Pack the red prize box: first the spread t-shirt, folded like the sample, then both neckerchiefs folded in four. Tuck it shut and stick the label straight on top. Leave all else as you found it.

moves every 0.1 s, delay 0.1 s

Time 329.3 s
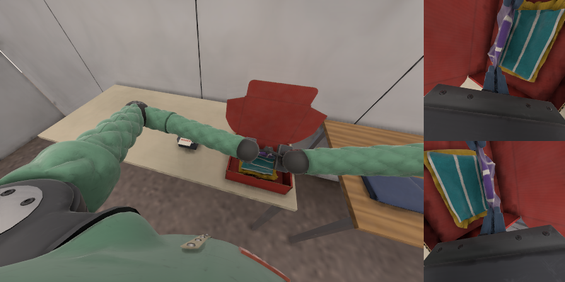C549 R577649352507577564523436574003e678552277 L549649361530576557478564427003e415600375 E517549

R495513485e501519497 L495513485
R495514487499500500500e503526493 L495514487499500500500
R496515488 L495516488
R496516489 L496516489499500500500e500507497
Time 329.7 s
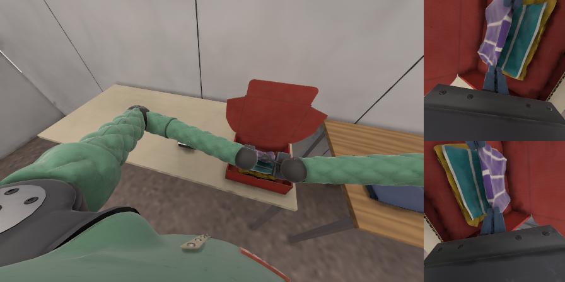C549 R576654347507577563523437574003e679560275 L547654356530577556477563426003e416605373 E517549

R496516489499500500500 L496516489
R497513491 L496512492
R498508494 L497508494
R498504496
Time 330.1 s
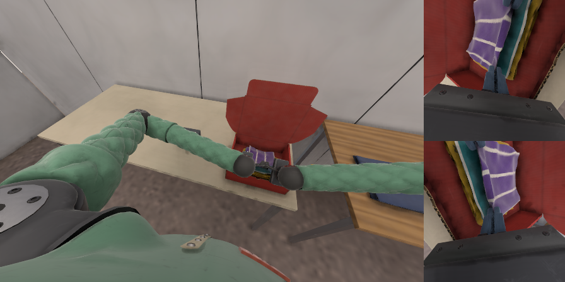C549 R574661343507578562523438575003e679566274 L546662352530578555477562425003e415608372 E517549

R499500498500500500500
R499498499
hold
hold
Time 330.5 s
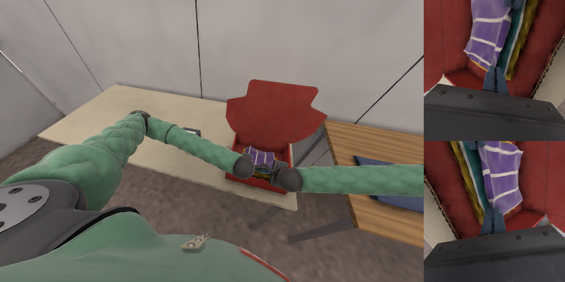C549 R574663342507578562523439575003e679567274 L546663351530578555477562425003e415609371 E517549

R499498498500500500523 L498499498499500500522
R498498497 L498499497
L498498497
R499499498
R498497496 L498497496
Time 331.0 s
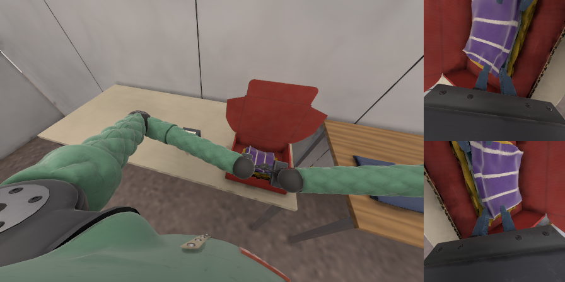C549 R574663341506578562523439575026e679567274 L545663350530579554477561424025e415609371 E517549

R497493493499500500500 L497494493
R497487489 L495487490499500501500
R497481486498500500500 L494480487498500501500
R498476487497500501500e504483494 L493475489497500501500
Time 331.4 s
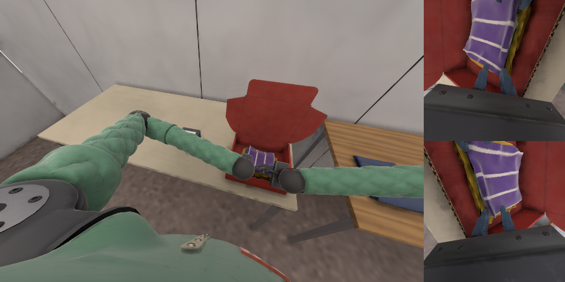C549 R573660338506579561523439576026e680566272 L544661347529579554476560424025e415609371 E517549

R502472491496500501500e506477491 L491472493497500501500
R506470497496500501500e508474487 L490471501496500501500
R509470502496500501500e508472486 L490471508496500501500
R512467505496500501500 L490468512496500501500
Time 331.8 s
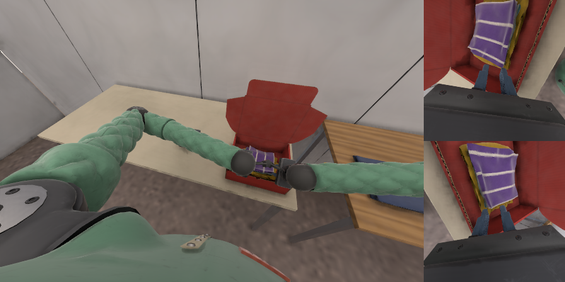C549 R575650335505582557524444579026e682557268 L541650345528582550475556421025e414604373 E517549

R512469505496500501500 L490469511496500502500
R512469504496500501500 L490469512496500501500e487476505
R512470504496500501500 L489469512496500501500
R513471506496500501500e503478485 L489471513497500501500
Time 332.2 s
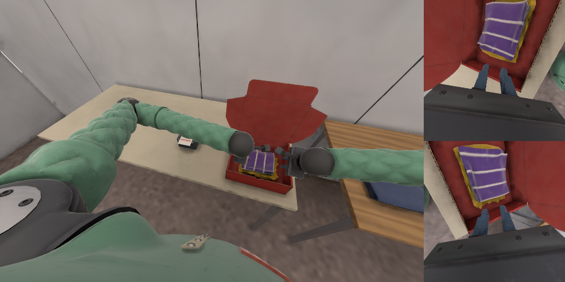C549 R580638337504585552525448582026e686546259 L538638349526585545474551418025e408594376 E517549

R514472508497500501500e503478485 L489472515497500501500
R516472509497500501500e502484484 L489473517497500501500
R517473509497500501500e503487483 L489473518497500501500
R517473509497501501500 L489473518497500501500
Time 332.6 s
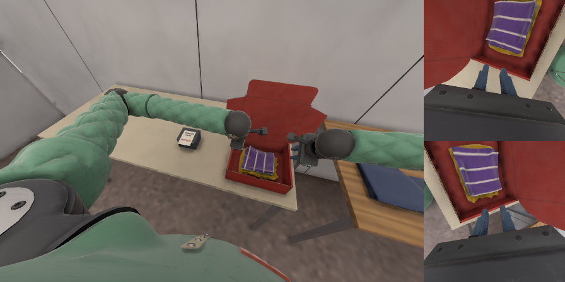C549 R587624340502588547526454585026e687537250 L533624357525588540473546415025e401584376 E517549

R517474509 L489474518
R515477508498500500500 L490477515498500500500
R512479507498500500500 L491480513498500500500
R509483505498500500500 L493484511498499501500
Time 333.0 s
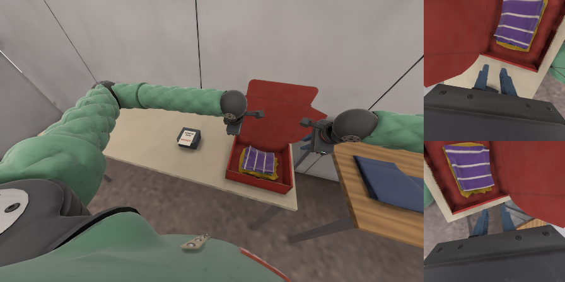C549 R595614344501590544527457586026e689532243 L529613365524590537473543414025e395577376 E517549

R507488504 L495488507
R503494502 L497493503500500500500
R500497500500500500500
hold
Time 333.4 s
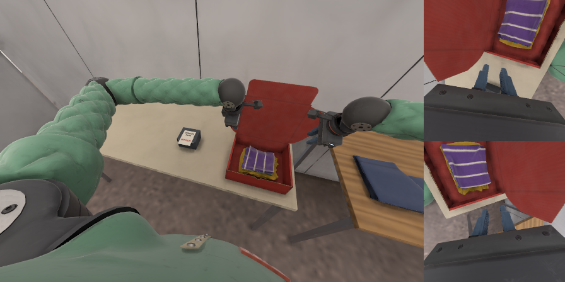C549 R599609346501591542527459587026e689531240 L527609368523591535473541413025e392574376 E517549

hold
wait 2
L499499500
R499498501 L499499501 B499500500
R500498502 L499499502 B497500500
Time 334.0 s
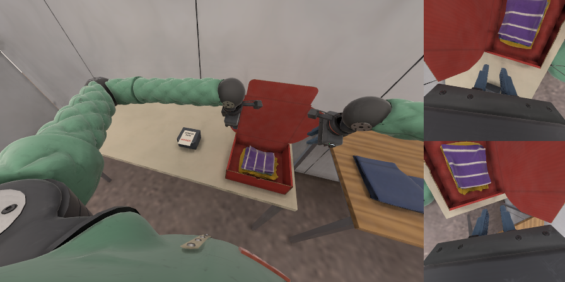C549 R599609346500591542527459587026e689531240 L527609369523591535473541413025e392574376 E517549

R500498503 L500498503 B495500500
R500498504e497496510 L500498504 B494500500
R501498506 L501498506 B492500500
R501499508 L501499508 B491500500
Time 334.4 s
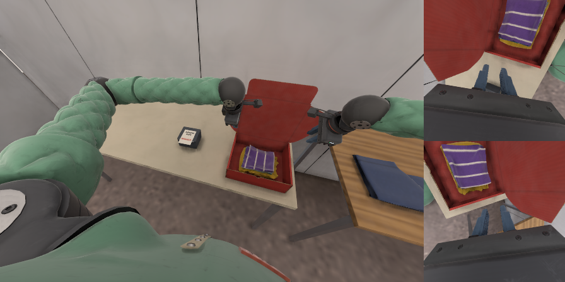C549 R599609348501591542527459587026e689530241 L527609371523591535473541413025e392574376 E517549

R501499509 L502499509 B490500500
R502498510 L502499510 B489500500
R503498511 L503499511 B488500501
R502498512 L503498512 B487500501
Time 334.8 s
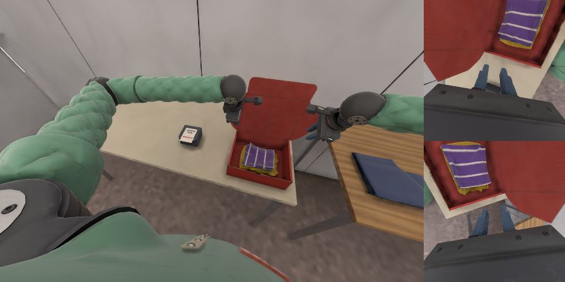C549 R601609353500591542527459587026e688530244 L529609375523591535473541413025e393574376 E517549

R502499513 L503498513 B485500500
R503498513 L502498513 B485500500
R503498513 L503498513 B484500500
R503499514e495496515 L504499514 B483500500
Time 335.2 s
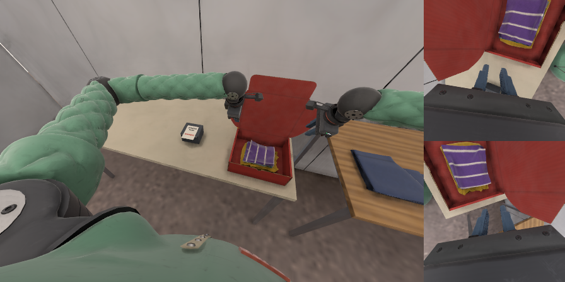C549 R602609359500591542527459587026e688530247 L531609381523591535473541413025e394574377 E517549

R504499514 L504499515e505500502 B483500500
R504498515 L503498515e505498502 B484500500
R503498515 L503498514 B484500501
R503499516 L504500515 B483500501
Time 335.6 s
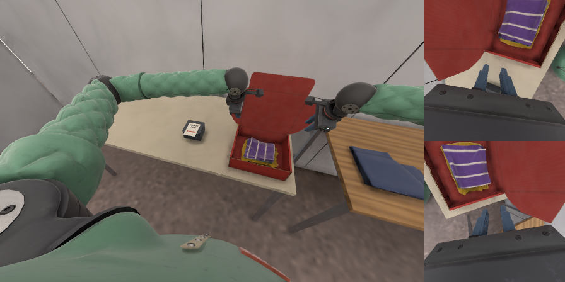C549 R604609365500591542527459587026e686528250 L533609387523591535473541413025e395573377 E517549

R503498514 L503498514 B484500500
R504498513 L503498513 B485500500
R503498513 L503499513 B485500500
R502498512 L503499512 B486500500
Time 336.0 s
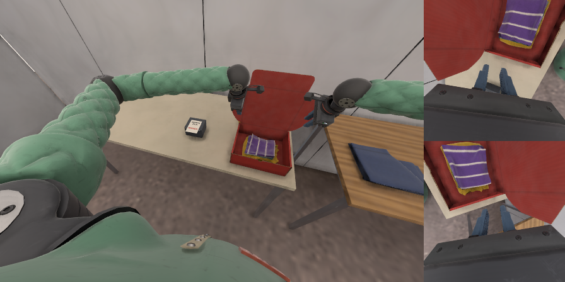C549 R607609372500591542527459587026e685528255 L535609395523591535473541413025e397573378 E517549

R502498511 L502498512 B486500500
R502498510 L502498510 B488500501
R502498510 L502498509 B489500501
R502498509 L502499509 B490500500
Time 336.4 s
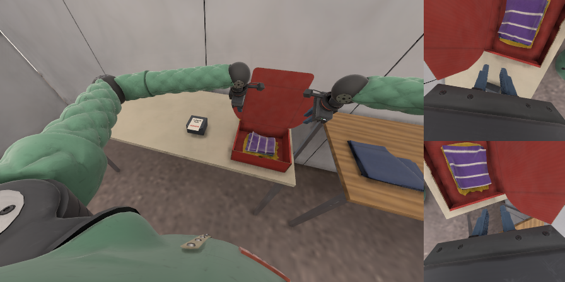C549 R608609378500591542527459587026e684528258 L537609400523591535473541413025e398573378 E517549

R502499508 L502499508 B491500500
R501499506e495499512 L501498506 B492500500
R500498504e496498510 L500498505 B494500500
R499497502 L499498503 B496500500
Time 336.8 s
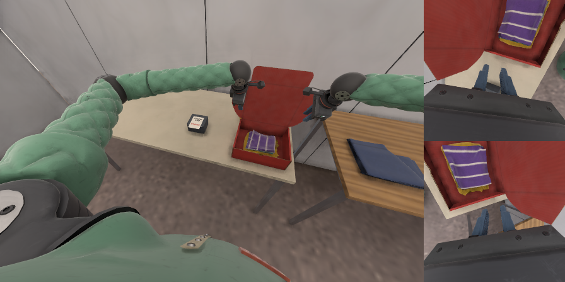C549 R609609381500591542527459587026e683527260 L538609403523591535473541413025e399573378 E517549

R499498502 B497500500
L499499500
hold
R499499499
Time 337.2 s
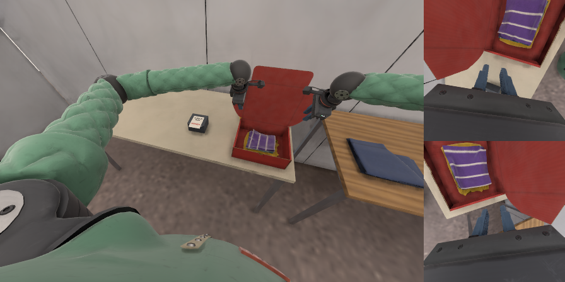C549 R610609382500591542527459587026e683527260 L538609404523591535473541413025e400573378 E517549

hold
hold
hold
R502495501498500501510 L495496502498500499510
R506492503496500502500 L492494506495501497500
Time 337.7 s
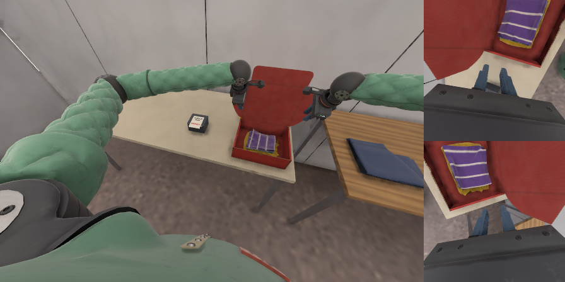C549 R610609382500591542527459587026e683527260 L538609404523591535473541413025e400573378 E517549

R510488505494499503500 L488491511492501496500
R514484507492499504500 L485489515489501495500
R517481509490499505500 L482487518487502493500
R519479510489499505500 L480486520485502492500
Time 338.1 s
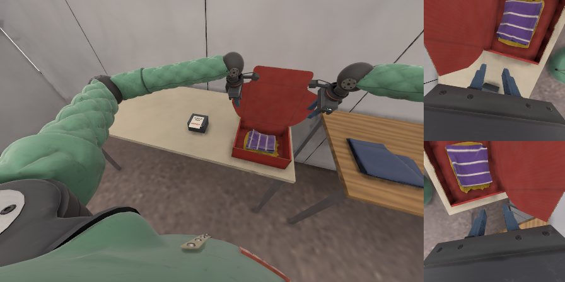C549 R615605384496594534528469591036e682526260 L534606409529593524474532409035e394573376 E517549

R520478510489499506500 L479484521484502492500
R521477510488499506500e491496520 L480483521484502492500
R521478510488499505500e490495522 L480483521485502492500
R519480512490499505500e489498525 L482485522486502492500
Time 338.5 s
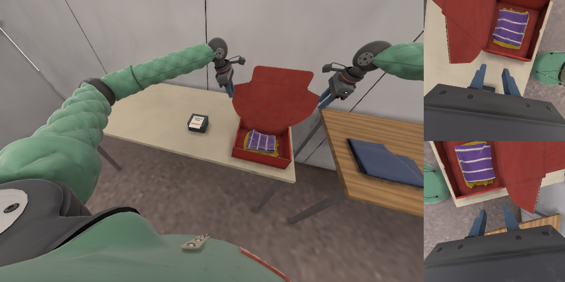C549 R624596389487598517528487595036e681524263 L526599418540592501474513404035e387574373 E517549

R518488520493500505500e488503528 L491491528489502490500
R514496528497501504500e486507533 L501497533492502487500
R512501530e485508534 L506500535494501486500
R510503528501501502500e486509531 L507502531496500487500
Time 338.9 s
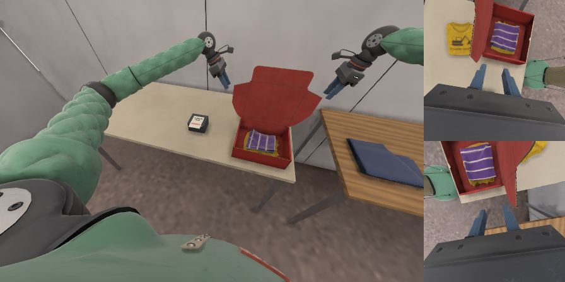C549 R632591398479598506529500596036e677523271 L522596431553583484471500404035e388578372 E517549

R506501521e488508526 L506501523498500490500
R504499513501500501500e490508521 L504499515499500493500
R501498505e492506516 L502497506
R500499500 L500499500
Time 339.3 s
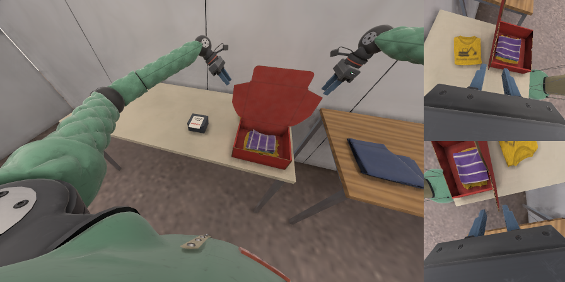C549 R636592407476597507529500596036e674525278 L524597441565573480471500404035e393583372 E517549

hold
hold
hold
hold
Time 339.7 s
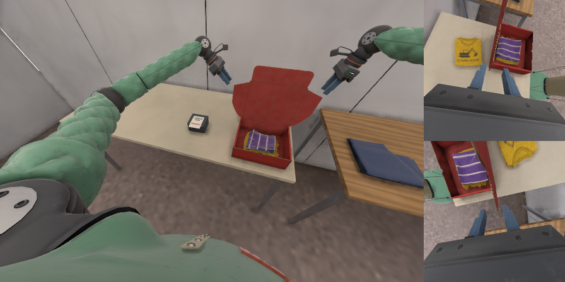C549 R636592408476597507529500596036e674525279 L525597442566573480471500404035e393583373 E517549

R499501499 L501501499
R498504499 L504503498
R498508500 L507506497
R497511500 L509508496
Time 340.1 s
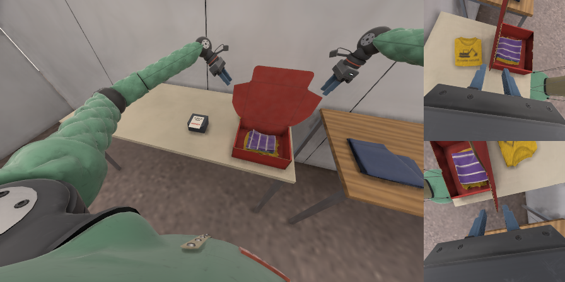C549 R636594408476597507529500596036e674526279 L526598442566573480471500404035e394584373 E517549

R497514500 L510510497
R497514501 L511510497
R497513501e493508514 L511509496
R497512500 L510508496
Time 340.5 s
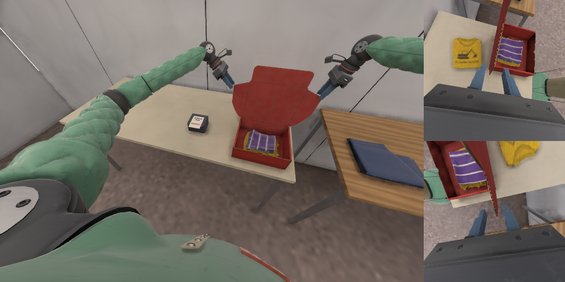C549 R635599409476597507529500596036e673529280 L530602441566573480471500404035e397586373 E517549

R497509500 L507507497
R498506499 L504504498
R498502499 L502501498
Le509500503
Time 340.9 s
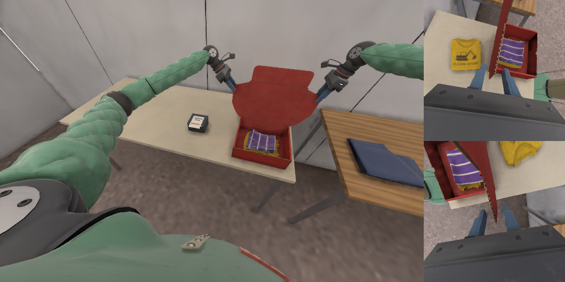C549 R634605409476597507529500596036e673530281 L534606440566573480471500404035e399588373 E517549

L499499499
hold
hold
hold
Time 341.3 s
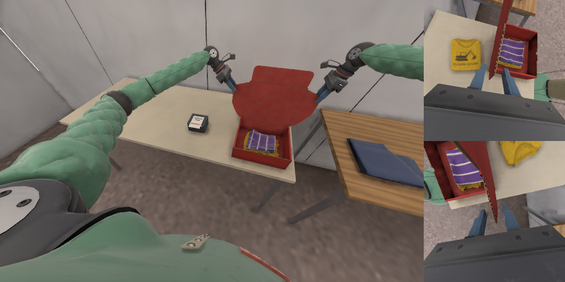C549 R634605409476597507529500596036e673530281 L534606440566573480471500404035e399587374 E517549

R499499499500500500497 L499498499500500499497
hold
R499498499500500500497 L499498499500500500500
L499498499500500500497
R499498499500500500497
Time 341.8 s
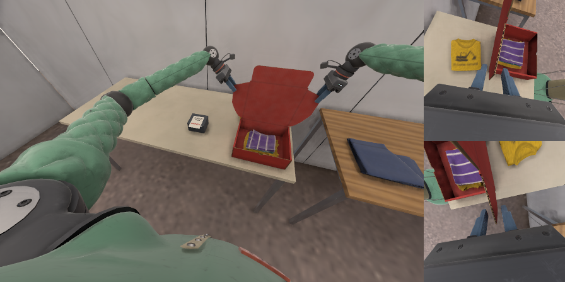C549 R634605409476597507529500596030e673531281 L534606440566572480471500404032e399588374 E517549

L499499499500500500497
R499498499500500500497
L499499499500500500497
R499498499501500499497
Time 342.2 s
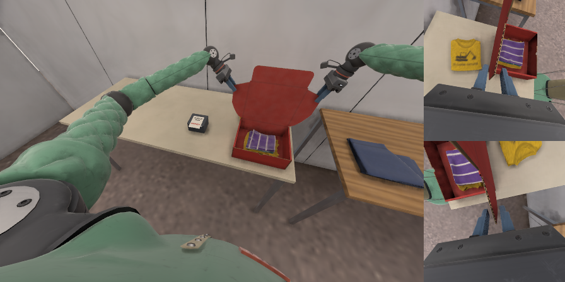C549 R634605409476597507529500596024e673531281 L534606440566572480471500404027e399588374 E517549

L499498499500500500497
R499498498500500500497
L499498499500500500497
R499498499500500500497
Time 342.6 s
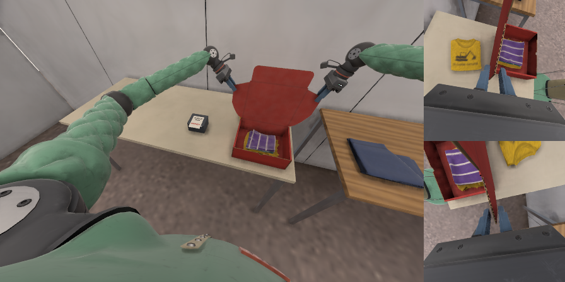C549 R634605409477597508529499596018e673530281 L534606440566572480471500404021e399588374 E517549

L499499499501500500497
R499498499500500500497
L499498499500500500497
R499498499500500500497
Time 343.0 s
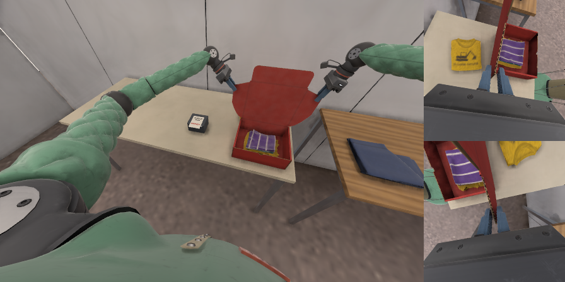C549 R634605409476597507529500596012e673530281 L534607440566573480471500404015e399588374 E517549

L499498499500500500497
R499499499500500500497
L499498499500500500497
hold
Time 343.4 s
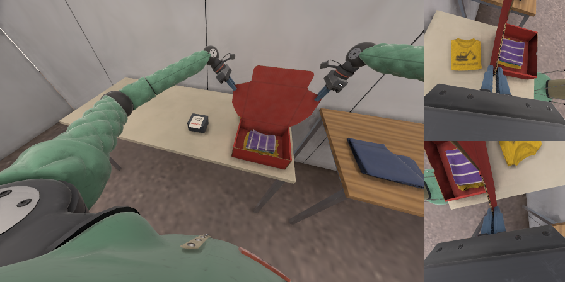C549 R634605409476597507529500596002e673531281 L534606440566573480471500404008e399587374 E517549

hold
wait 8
L499498498
hold
hold
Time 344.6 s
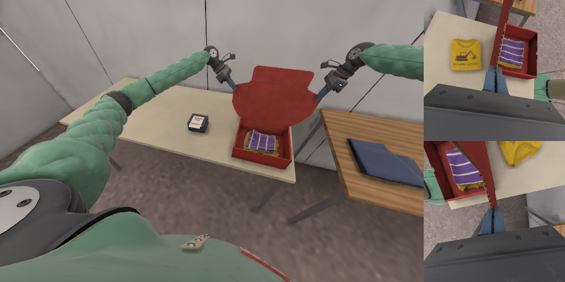C549 R634605409476597507529500596003e673531281 L534606440566573480471500404002e399587374 E517549

hold
R499498497500503500500 L499498497500498500500
R498498496500506500500 L498498495500495499500
R497498494500509500500 L498498493500491499500
R496498493500512500500e498499503 L498498492500488500500
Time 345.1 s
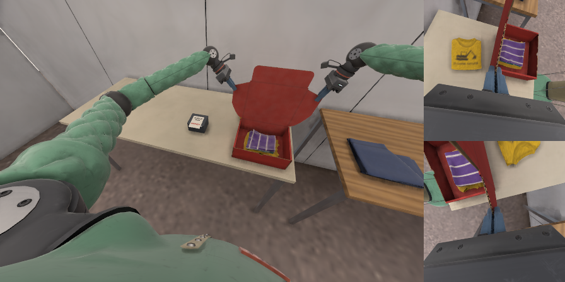C549 R634605409477597508533500594003e673530280 L534606439567573482474500403003e397588373 E517549

R496498492500514500500e498496502 L498498490500486500500
R495498491500516500500 L498498489500484499500
R494498491500517500500 L499498488500483499500
R493499491500517500500 L500498488500483500500e493497498
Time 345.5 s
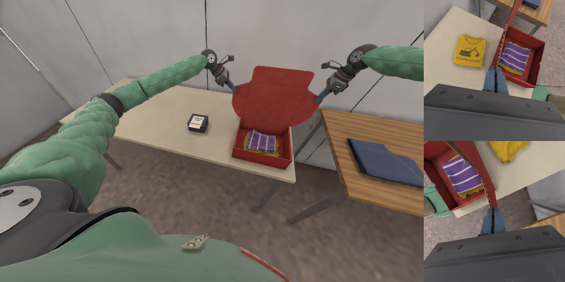C549 R632605406479597513552500585003e675528276 L534606435569572497495500400003e389588370 E517549

R493499492500517500500 L501498489500483500500e495496499
R492498493499517500500 L502498489500483500500e499498500
R492498493499517500500 L503499489499483500500e502499501
R491498493500517500500 L503499489500483500500
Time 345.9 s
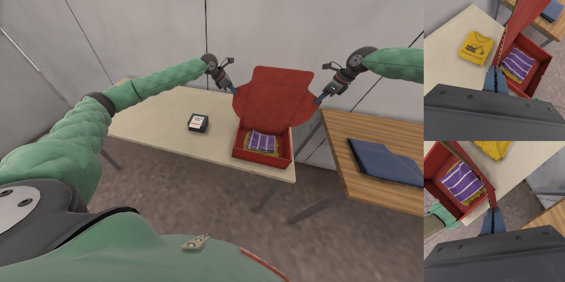C549 R630605403483597518572500569003e677525273 L534606431567572515521500402003e383585368 E517549

R491498494500517500500 L504499489500483500500
R491498495500517500500e494494509 L504499489500483500500
R490498495500517500500e493493510 L505499490500483500500
R490498496500517500500e493495511 L506499490499484500500
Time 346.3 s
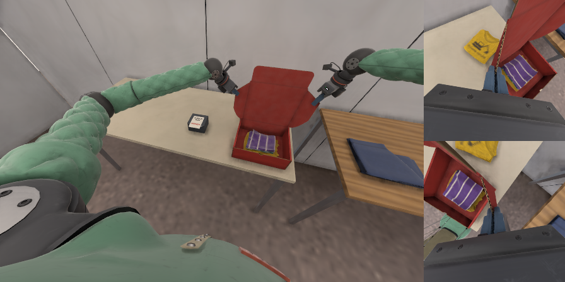C549 R627605400488597522587500549003e676522272 L535606427561572532546500411003e383585368 E517549

R489498496500517500500e493496512 L506499490499484500500
R489498496500517500500e492495513 L507499490500483500500
R489498497500517500500e491494514 L507499491500483500500
R489498498500517500500 L508498492500483500500
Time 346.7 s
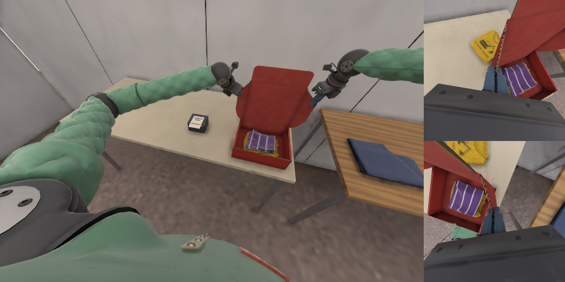C549 R623605399494597524597500525003e675518272 L538606423552572546567500425003e388587370 E517549

R490498499500517500500 L508498493500483500500
R489499499500517500500 L509499493500483500500
R489498499500517500500 L509499493500483500500
R489498500500516500500e488494518 L509498493500484500500
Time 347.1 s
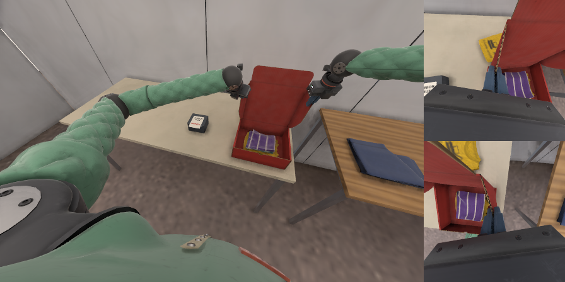C549 R619605399500597525600500498003e673514275 L541606420538572558584500445003e398590373 E517549

R489498501500516500500e486493520 L510498494500484500500
R489498501500517500500 L509498495500483500500
R490498501500516500500 L509498496500485500500e532504507
R491498501500513500500 L508498497500487500500e528501506
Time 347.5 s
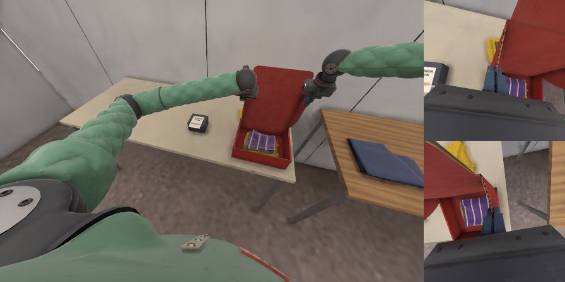C549 R615605399507597524596500473003e669510279 L545606418522573565595500468003e410592376 E517549

R493498501500509500500e492505516 L506499497500490500500
R494498501500506500500e495510514 L504499498500493500500
R496498500500503500500e497510511
Re497508510
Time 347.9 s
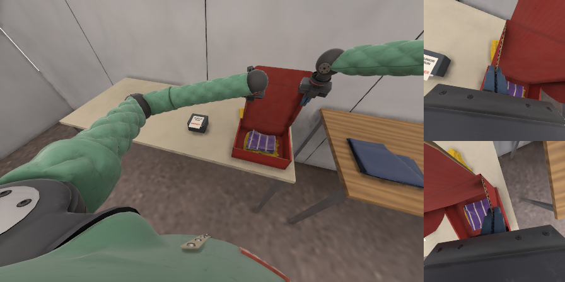C549 R612605400510597523591500458003e667510282 L548606417511573568599500484003e419592378 E517549

L499498499
hold
hold
hold
R497499496502500499500 L498499496502500499500
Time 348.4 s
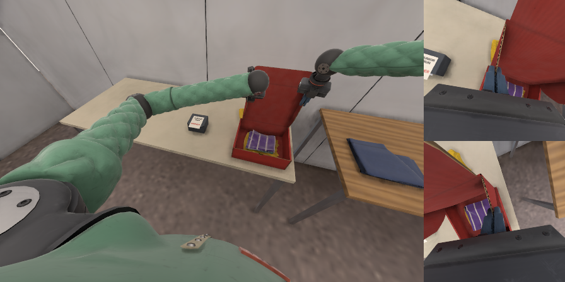C549 R612605400510597523591500458003e667511283 L548606417511573568599500484002e419593378 E517549

R496500493503500499500 L497500493504500499500
R495502489505500498500 L496502489506500498500
R494504486507500498500 L495504486507501498500
R494506483509500497500e510515492 L495506483509501497500
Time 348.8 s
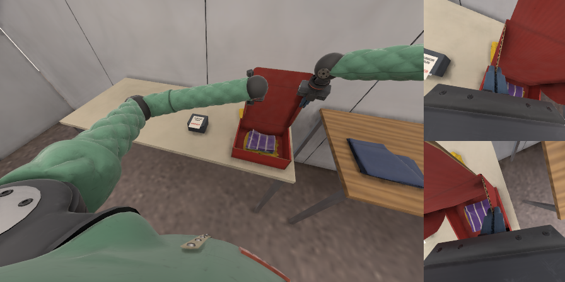C549 R611606397513595529590501457003e668511280 L547608414512568573599499485003e418594377 E517549

R494507481510500497500e513523490 L494508482510500497500
R494509482510500497500e511521492 L495509482510500497500
R494510482510499497500e508516494 L494510482511500497500
R493511482511499497500e506513495 L494511483511500497500
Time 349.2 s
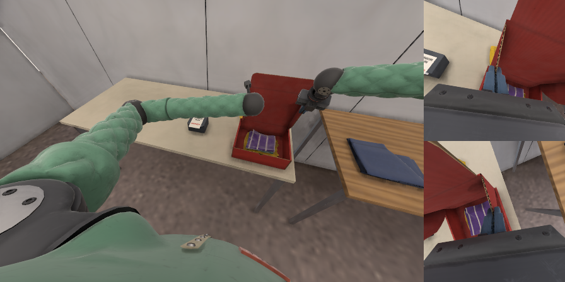C549 R609610390517589543591503458003e674516274 L545611407515555582599497484003e414598375 E517549

R493512483510500497500e506514496 L494512484510501497500
R493513484510500497500 L495513484510501497500
R494514484510500497500 L495514485510500497500
R494515484510500497500 L495515485510500497500
